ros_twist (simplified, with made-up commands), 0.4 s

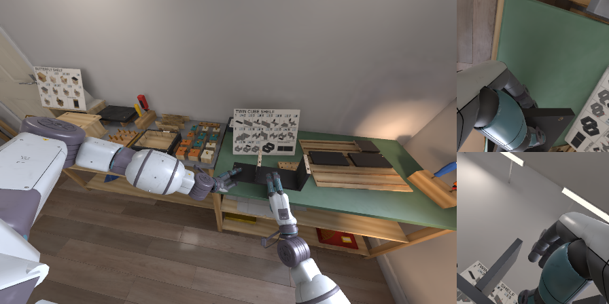R 527 -107 196, 97 14 -19, 15 24 96, 50, tips 22 23 153, 30 93 155, 6 93 155. L 613 44 117, 74 -68 0, 0 0 100, 10, tips 22 -37 155, 30 -67 153, 6 -67 153. Base. Camera 129 14 755, 70 12 -71, 17 -99 0

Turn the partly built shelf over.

right_twist: {linear: {x: -0.050, y: 0.020, z: -0.125}, angular: {x: 0.38, y: -0.34, z: -0.37}}
right_gripper: {position: 0.050}
right_thumb: {thumb_x: 0.000, thumb_y: 0.000, thumb_z: 0.000}
right_index: {index_x: 0.000, index_y: 0.000, index_z: 0.000}
right_middle: {middle_x: 0.000, middle_y: 0.000, middle_z: 0.000}
left_twist: {linear: {x: 0.000, y: 0.000, z: 0.000}, angular: {x: 0.00, y: 0.00, z: 0.00}}
left_gripper: {position: 0.000}
left_thumb: {thumb_x: 0.000, thumb_y: 0.000, thumb_z: 0.000}
left_index: {index_x: 0.000, index_y: 0.000, index_z: 0.000}
left_middle: {middle_x: 0.000, middle_y: 0.000, middle_z: 0.000}
cmd_vel: {linear: {x: 0.000, y: 0.000}, angular: {z: 0.000}}
